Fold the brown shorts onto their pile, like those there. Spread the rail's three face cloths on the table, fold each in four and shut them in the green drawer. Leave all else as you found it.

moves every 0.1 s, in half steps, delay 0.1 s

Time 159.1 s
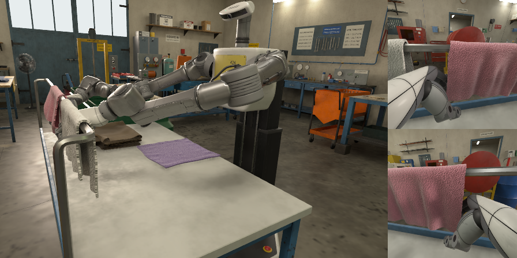C516 R372569496519577439412486455039t514523634i525578635m507579636r489579631e431548615 L406566447453578541577513563040t514477634i525421636m507421635r488421631e536517424

hold
hold
hold
hold
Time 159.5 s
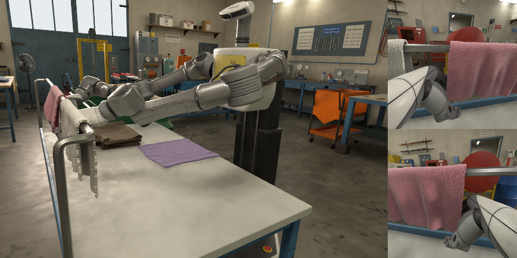C516 R372569496519577439412486455039t514523634i525578635m507579636r489579631e430548615 L406566447452578541577514563040t514477634i525421636m507421635r488421631e536517424

hold
hold
hold
hold
hold
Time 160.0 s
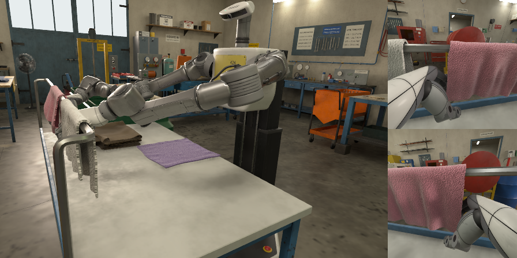C516 R372569496519577439412486455039t514523634i525578635m507579636r489579631e431548615 L406566447452578541577514563040t514477634i525421636m507421635r488421631e536517424

hold
Rt500502500i500498500m500497500r500499500 Lt501497500i500503500m500502500r500502500
Rt500504500m500498500r500495500 Lt501495499m500501500r500505500
Rt501512498i500493499m500496499r500494500 L502498501t501489498i500506499m500502499r500506500
Rt500501500i500499500m500499500r500498500 Lt500499500i500501500m500502500r500501500
Rt500507498i500495499m500496499r500498500 Lt500495499i500504499r500503500
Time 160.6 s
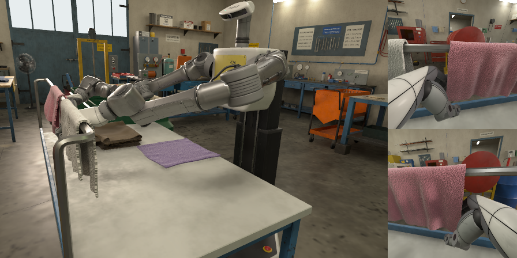C516 R372569496519577439412486455027t515531633i525574635m507575635r489574631e431548615 L406566447452578541577514563029t515470633i525426635m507423635r488426631e536517424

R500496500t499497501i500500501m500499500 Lt499503501i500501500m500500501
Rt499500500i500499500r500497500 L500498500t500500501i500502500m500503500r500502500
Rt500510498i499494499m500497499r500496500 Lt500496499i500503499m500502499r500503500
R503498499t500499501i500499500m500499501r499500500 Lt501482495i499510497m500506498r500503500
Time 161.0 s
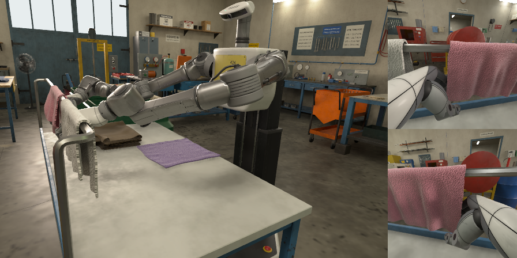C516 R372568496519577439412486455026t515531633i524572635m507574635r489571631e430548615 L406566447453578541577513563028t515471634i525428635m507426635r488428631e536517424

Rt500503500i500497500m500499500r500499500 Lt500501500i501500500m500502500r500499500
Rt500509498i500494499m500497500r500496500 Lt500497499i500500501r500501500
Rt500500501i500498500m500497500r500498500 Lt500490497i500505499m500503499r500503500
R502498501t500502500i500499500m500498500r500497500 L503498499t500502502i500500501m500502501r500502500
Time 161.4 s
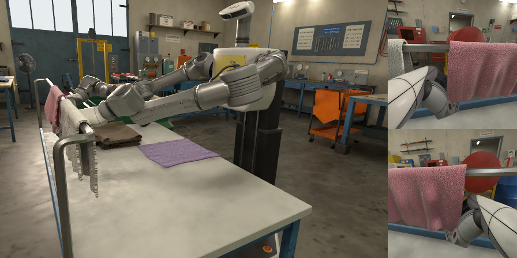C516 R372568496519577439412486455013t517538633i524566634m507570635r489568631e430548614 L406566447452578541577514563016t517462632i524432635m507428635r488430631e536517424

Rt500509498i500495499m500496499r500496500 Lt499503501i500500501m500501500r500502500
Rt499500500i500501500m500499500r500499500 Lt499495498i499505499m500504499r500504500
Rt499495501i500502501r500502500 Lt499504501i500499500m500501500r500499500
Rt499494502i500502501m500500501r500500501 Lt499503502i501500501m500501501r500502500
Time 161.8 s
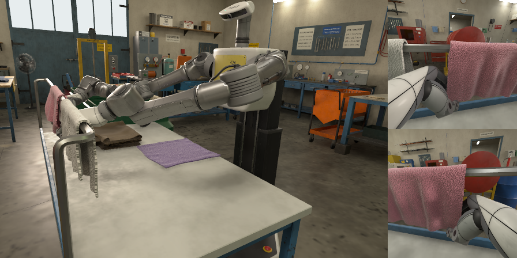C516 R372569496519577439412486455013t517538633i524567635m507568635r489567631e430548614 L406566447452578541577514563009t517459632i524436634m507432634r488433631e536517424

Rt499497501i500502501m500501501r500498500 L502498501t499505503i501498502m500502502
R502498501t501510497i500495498m500498499r500495500 Lt500498500i500502500m500501500r500505500
Rt500501500i500499500m500498500r500499500 Lt501486496i499509497m500504498r500506500
Rt500503499i500498499m500498499r500499500 L502498501t500498500i500503500m500503500r500502500
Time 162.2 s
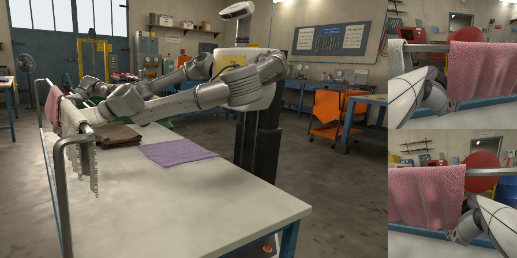C516 R372569496519577439412486455010t517540633i524565634m507567635r489564631e430548614 L406566447452578541577513563010t517461633i525436635m507433635r488436632e536517424

R501498498t501511497i499494499m500496499r500498500 L500498500t499503501i500499501m500499501r500502500
Rt500499501i500499501m500498500 Lt500496499i500502500m500502500r500502500
Rt500498502i501499501m500497501 Lt502479492i498512495m500506497r500504500
Rt499501500i500499500m500499500r500498500 Lt503473489i498515494m500509497
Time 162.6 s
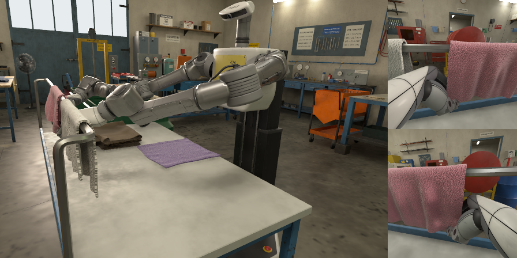C516 R372569496519577439412486455005t517542633i524563635m507565635r489563631e430547614 L405566447453578541577513563005t517458633i524439635m507435635r489439632e535517424

Rt502518493i499489496m499494498r500497500 Lt499506502i500498501m500500501r500498500
Rt503527488i498485494m499492496r500496500 Lt499502501i500499501m500499501r500498500
Rt502518492i499489496m500495498 Lt500493498i499505499m499502499r500501500
Rt502521491i498488495m500496499 Lt502482493i499511496m499505498r500504500
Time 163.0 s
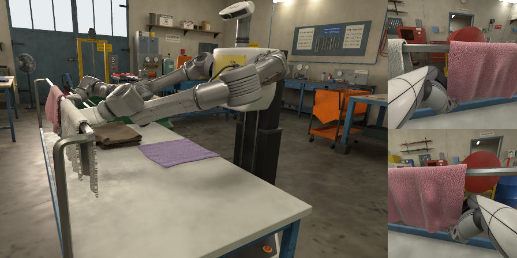C516 R372569496519577439412486455000t518546632i525561634m506559633r489559631e430547614 L405566447452578541577514563005t517458634i524438635m507436635r488439632e536517424

R502496501t503528486i497483493m500494498 Lt503471486i498517492m499509496
Rt503529485i496482492m500493497 L502498501t504468483i497519491m500510496
Rt503529485i496481492r500499500 Lt504468483
R502498501t503529485i496480492m500493497 Lt504469484
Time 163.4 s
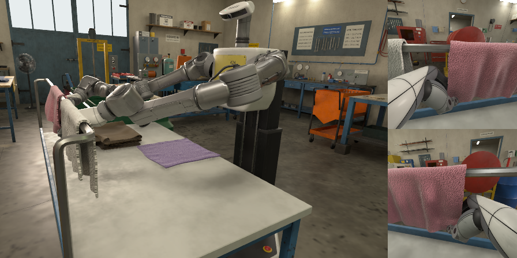C516 R371568496519577439412486455000t518547632i525562635m507559634r489558631e430547614 L405566447452578541577514563000t518455633i524440635m506438635r488443632e535517424

Rt503529484 Lt504469484i498520491
Rt503529484i496480491m499492496r500498500 Lt504469484m499510496
Rt503529484m499491496 Lt504469483r500501500
Rt503529485 Lt504469483i498521490
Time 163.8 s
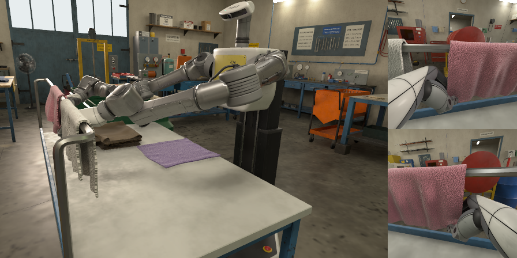C516 R371568496519577439412486455000t519549632i529559635m506559634r489556631e430547614 L405566447452578541577514563000t518454632i524439635m506438635r488443632e535517425

Rt503528484i492483492 Lt504469483
Rt503528484i492482492 Lt504469483i498522490
Rt503528484 Lt504469483
Rt503528485i496480491 Lt504469484m500510495
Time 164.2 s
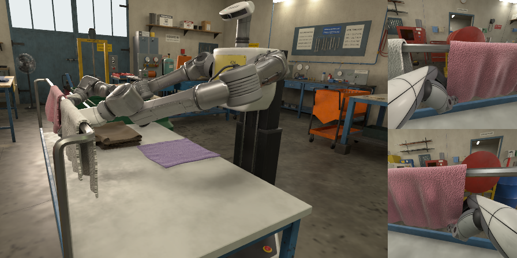C516 R371568496519577439412486455000t519550632i525560635m506559634r489556631e430547614 L405566447452578541577514563000t518453632i520439635m506439635r489444632e535517425

Rt503528484 Lt504469483
Rt503528484 Lt504470483
Rt503528484m500491496r500499500 Lt503470483
Rt503528484 Lt503470483
Rt503528484 Lt503470484
R511496506501500498500t503528484 L509496505503500499500t503470484
R519492510504500497500t503528484 L518492509504500497500t503470484
R525488516505500496500t503528484 L525488513503500495500t503470483
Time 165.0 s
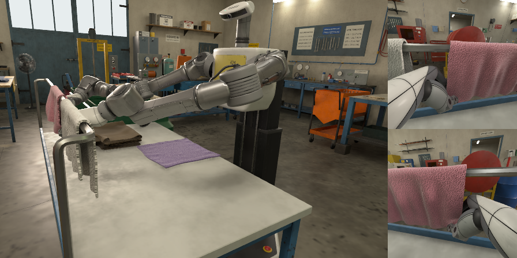C516 R372568496519578440412487455000t519550632i525560635m507559634r489555631e430547614 L406566447453578542577512563000t518453632i519439635m506439635r489444632e536517424

R529484518504500493500t503528484 L529486518504500493500t503470483
R530482521505500491500t503528484e495484518 L531486519504500493500t503470484
R532480522507500492500t503528484e494480520 L533486520505500491500t503470484
R536478522507500490500t503528484 L534480521507502490500t503470484
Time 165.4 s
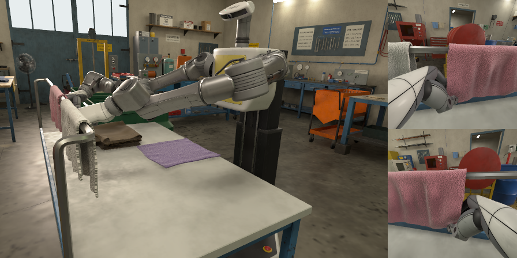C516 R379565501523579443411493455000t519550632i525560635m507559634r489555631e430545620 L413563451457579544577507564000t518453632i519439635m506439635r489444632e539511422

R537474524506500489500t503528484 L536476522507502490500t503470483e508454493
R537470524507498488500t503528484 L536474522507500488500t503470483
R535468523508498489500t503528484 L536472522507500488500t503470483
R533464522509498487500t503528484 L534466521508500486500t503470484
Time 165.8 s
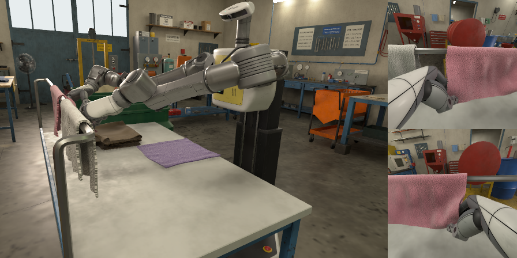C516 R386559506529579447411503455000t519550632i525560635m507559634r489555631e429541625 L420558456463579548577497564000t518453632i519439635m506439635r489444632e543502420

R533462520510500485500t503528484 L533464520509502487500t503470484
R533456520510500485500t503528484 L529458518510502485500t503470484
R531450519510498485500t503528484 L530456516509500484500t503470484
R528446520510498485500t503528484 L530452516509500484500t503470483e501432510
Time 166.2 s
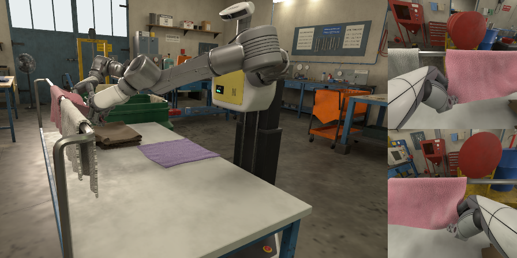C516 R392553510536579451411513456000t519550632i525560635m507559634r489555631e427536627 L425551460470579554577487563000t518453632i519439635m506439635r489444632e544494420

R526444519510500485500t503528484 L528448515509502484500t503470483
R522442514510500485500t503528484 L521446511509502484500t503470484
R518442512510498485500t503528484 L518448509509500484500t503470484
R513444509509498487500t503528484 L514446508508500486500t503470484
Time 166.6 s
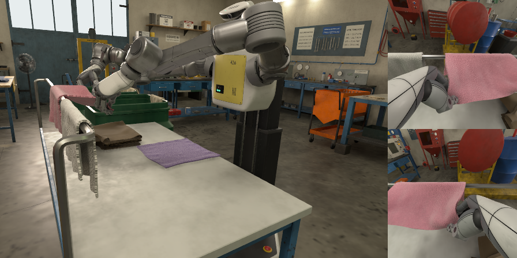C516 R397541513545578457413526457000t519550632i525560635m507559634r489555631e425527627 L431541462478578559574474562000t518453632i519439635m506439635r489444632e546481422

R511448506508500489500t503528484 L511448506507500488500t503470484
R509448505508500489500t503528484 L509448505507502488500t503470484
R507448504508500489500t503528484 L509450505507502488500t503470484
R505452503507500490500t503528484 L507452504507500490500t503470484
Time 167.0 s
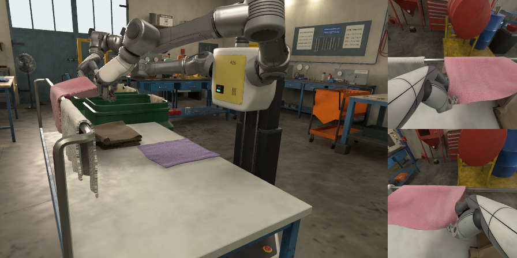C516 R399529515552576462417537459000t519550632i525560635m507559634r489555631e423517624 L433529464486576564571463560000t518452632i519439635m506439635r489444632e546472424

R505456503507498492500t503528484 L507456504505500491500t503470484e492480511
R505460503504498493500t503528484 L506460501504500493500t503470484e489480512
R504462502504500493500t503528484 L504464500504502493500t503470484
R502468501506500494500t503528484 L503468499504500493500t503470484
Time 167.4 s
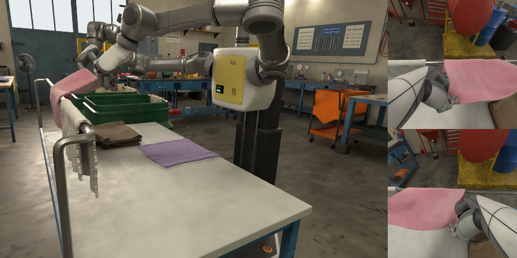C516 R400521516557574465419543460000t519550632i525560635m507559634r489555631e422511620 L434521464490574566569457558000t518452632i519438635m507439635r489444632e546468426

R503472499505500496500t503528484 L503474499503500495500t503470484
R503482499t503528484 L502482501t503470484
Rt503528484 Lt503470484
Rt503528484 Lt503470484
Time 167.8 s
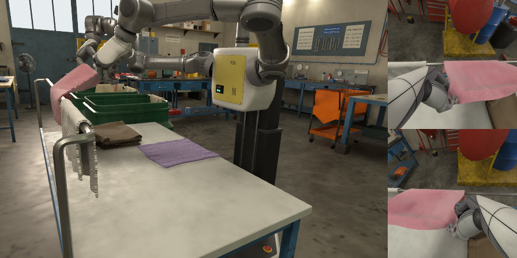C516 R400518515559574466420546461000t519550632i525560635m507559634r489555631e421509618 L434518464492573567568455557000t518452632i519438635m507439635r489444632e545467427

Rt503528484 Lt503470484
Rt503528484 Lt503470484
Rt503528484 Lt503470484
Rt503528484 Lt503470484
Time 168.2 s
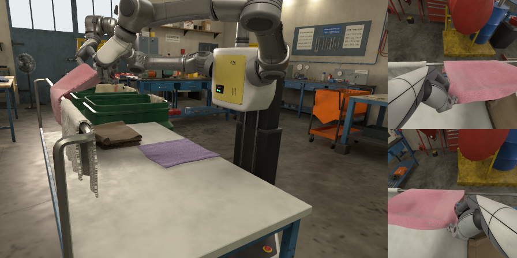C516 R400518515558574466420545461000t519550632i525560635m507559634r489555631e421509618 L434518464492573567568455557000t518452632i519438635m507439635r489444632e545467427

Rt503528484 Lt503470484
Rt503528484 Lt503470483
Rt503528484 Lt503470483
Rt503528484 Lt503470484
Rt503528484 Lt503470484
Rt503528484 Lt503470484 B496500500
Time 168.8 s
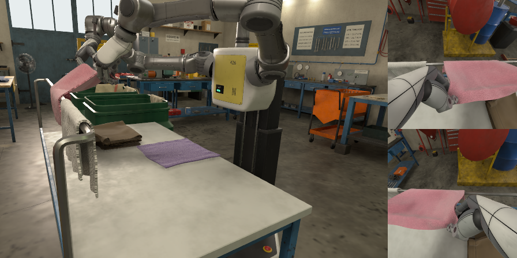C516 R400518515558574466420545461000t519550632i525560635m507559634r489555631e421509618 L434518464492573567568455557000t518452632i519438635m507438635r489444632e545467427

Rt503528484 Lt503470484 B485500500
Rt503528484 Lt503470483 B469500500
Rt503528484 Lt503470483 B455500500
Rt503528484 L516488509t503470484 B446500500
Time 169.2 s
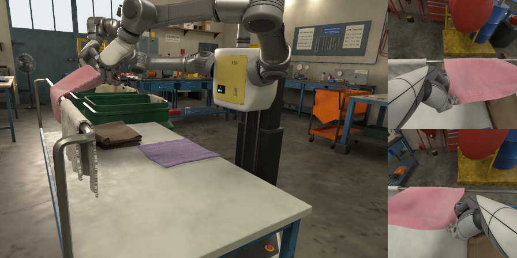C516 R406519519559573466420546461000t519550632i525560635m507559634r489555631e431508625 L440519468492573568568454557000t518452632i519438635m507438635r489444632e555467433

Rt503528484 Lt503470484 B442500500
Rt503528484 Lt503470484 B444500501
Rt503528484 Lt503470483 B453500501
Rt503528484 Lt503470483 B465500500
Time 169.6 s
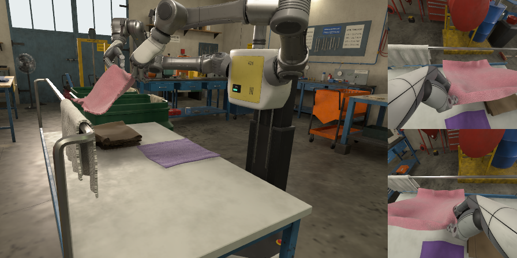C516 R426517532558574466420545461000t519550632i525560635m507559634r489555631e446509634 L459517481492574567569455558000t518452632i519438635m507438635r489444632e570467443

Rt503528484 Lt503470484 B481500500
Rt503528484 Lt503470484 B494503500
Rt503528484 Lt503470484 B500509500
Rt503528484 Lt503470483 B500519500
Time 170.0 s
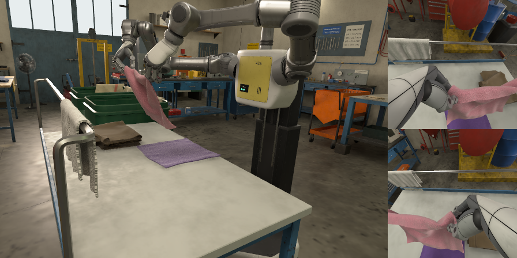C516 R433518536559574466420545461000t519550632i525560635m507559634r489555631e455509637 L466518485492574567568455558000t518452632i519438635m507438635r489444632e578467447

Rt503528484 Lt503470483 B500530500
Rt503528484 Lt503470484 B500539500
Rt503528484 Lt503470484 B499547500
Rt503528484 Lt503470484 B499554500
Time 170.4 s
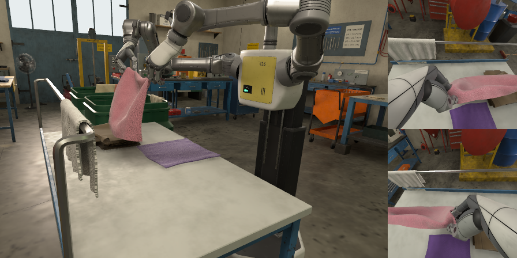C516 R441517525558574466420545461000t519550632i525560635m507559634r489555631e463508625 L474517474492574567568455558000t518452632i519438635m507438635r489444632e588467434

Rt503528484 Lt503470483 B500561499
Rt503528484 Lt503470483 B500566500
Rt503528484 Lt503470483 B499569500
R507496499t503528484 Lt503470484 B499571500
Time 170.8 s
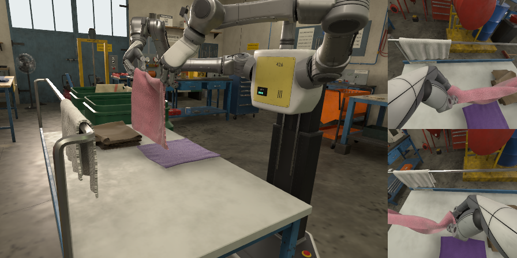C516 R452518507559574466420545461000t519550632i525560635m507559634r489555631e474509609 L486518455492574567568455557000t518452632i519438635m507438635r489444632e598467418

Rt503528484 Lt503471484 B499571500
Rt503528484 Lt503471484 B499571500
Rt503528484 Lt503470484 B499568500
Rt503528484 Lt503470484 B499564500
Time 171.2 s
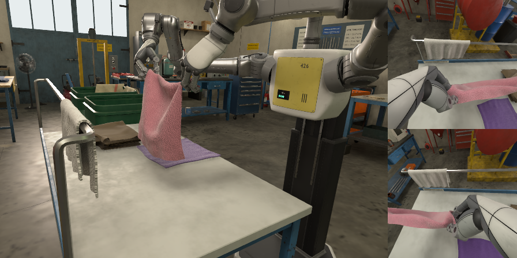C516 R472517479558574466420545461000t519550632i525560635m507559634r489555631e495509579 L505517427492573567568455557000t518452632i519438635m507438635r489444632e618467388

Rt503528484 Lt503470484 B499559500
Rt503528484 Lt503471484 B500553500
Rt503528484 Lt503470483 B500545500
Rt503528484 Lt503470483 B500536500
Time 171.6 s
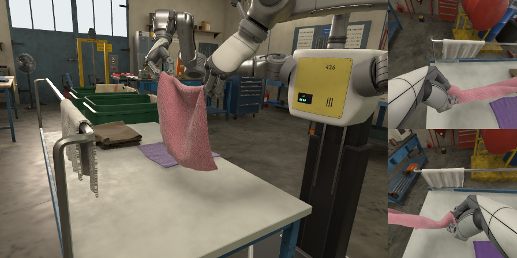C516 R485517458558574466420545461000t519550632i525560635m507559634r489555631e507509560 L519518407492573568568455557000t518452632i519438635m507438635r489444632e631467369

Rt503528484 Lt503470484 B499527500
Rt503528484 Lt503470484 B500517500
Rt503528484 Lt503471484 B500508500
Rt503528484 Lt503471484
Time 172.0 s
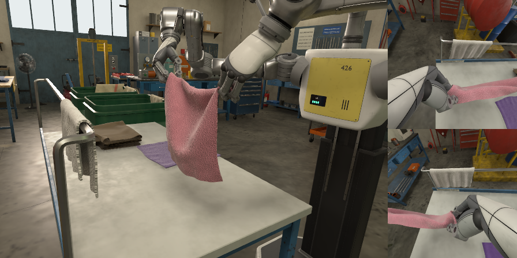C516 R490517450558574466420545461000t519550632i525560635m507559634r489555631e511509554 L524518399492573568568455557000t518452632i519438635m507438635r489444632e635467363

Rt503528484 Lt503470484
Rt503528484 Lt503470484
Rt503528484 Lt503470484
Rt503528484 Lt503471484
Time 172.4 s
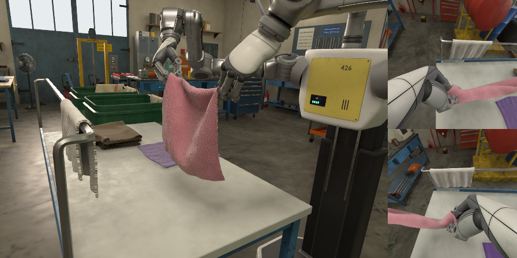C516 R490518451558574466420545461000t519550632i525560635m507559634r489555631e512509553 L524518400492574567568455557000t518452632i519438635m507438635r489444632e635467362

Rt503528484 Lt503470483
Rt503528484 Lt503470483
Rt503528484 Lt503470484
Rt503528484 Lt503470484
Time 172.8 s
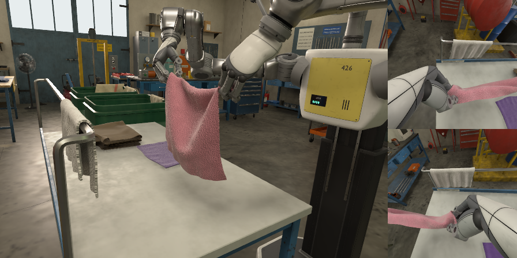C516 R490518451558574466420545461000t519550632i525560635m507559634r489555631e512509553 L524518399492573567568455557000t518452632i519438635m507438635r489444632e635467362

Rt503528484 Lt503471484
Rt503528484 Lt503471484
Rt503528484 Lt503470484
Rt503528484 Lt503470484
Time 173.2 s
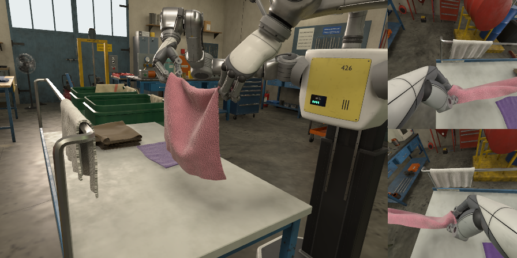C516 R490518451558574466420545461000t519550632i525560635m507559634r489555631e512509554 L524518399492573567568455557000t518452632i519438635m507438635r489444632e635467362

Rt503528484 Lt503470484
Rt503528484 Lt503471484
Rt503528484 Lt503470483
Rt503528484 Lt503470483
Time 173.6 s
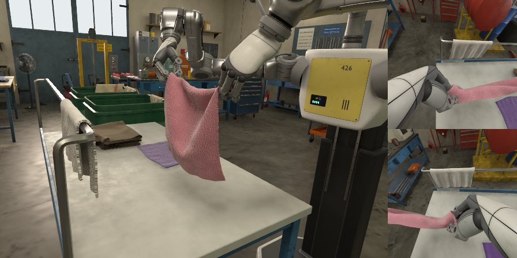C516 R490518451558574466420545461000t519550632i525560635m507559634r489555631e512509554 L524518399492573567568455557000t518452632i519438635m507438635r489444632e635467362

Rt503528484 Lt503470484
Rt503528484 Lt503470484
Rt503528484 Lt503471484
Rt503528484 Lt503471484
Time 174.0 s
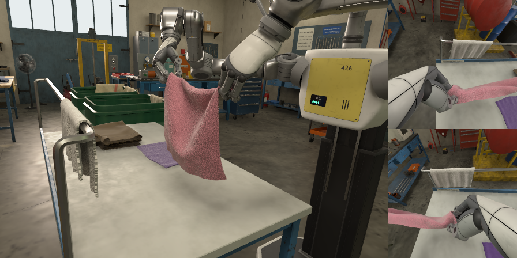C516 R490518451558574466420545461000t519550632i525560635m507559634r489555631e512509554 L524518399492573567568455557000t518452632i519438635m507438635r489444632e635467362

Rt503528484 Lt503470484
Rt503528484 Lt503470484
Rt503528484 Lt503470484
Rt503528484 Lt503471484
